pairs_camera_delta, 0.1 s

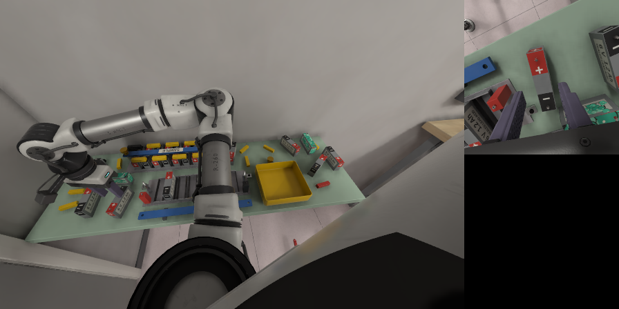R -387 123 495, 2 66 75, -100 -4 6, 44. Base. Head -28 48. Camera 543, 0 -66 -75

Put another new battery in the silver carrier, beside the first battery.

position x=-2 y=+1 z=+1 rotation rx=+0.0 ry=-0.4 rz=+0.3 | base forward=+0 left=+0 turn_left=+0.0
